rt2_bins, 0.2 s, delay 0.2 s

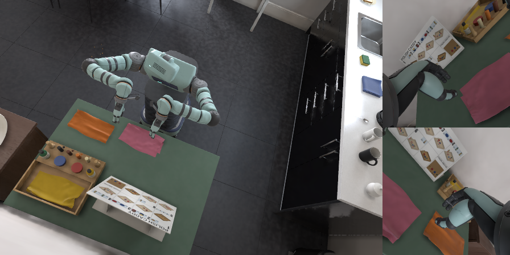R 590 -114 979, 5 -1 -100, 100 0 5, 31, tips 13 18 104, 17 61 105, 4 61 105. L 589 96 979, 5 0 -100, -100 -1 -5, 29, tips 12 -18 105, 18 -60 105, 4 -61 105. Base. Camera 1091 258 2214, -45 2 -89, -34 92 19

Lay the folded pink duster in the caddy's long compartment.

0 128 128 128 128 128 128 158 128 128 128 128 128 128 128 128 128 128 128 128 128 128 128 162 128 128 128 128 128 128 128 128 128 126 131 128
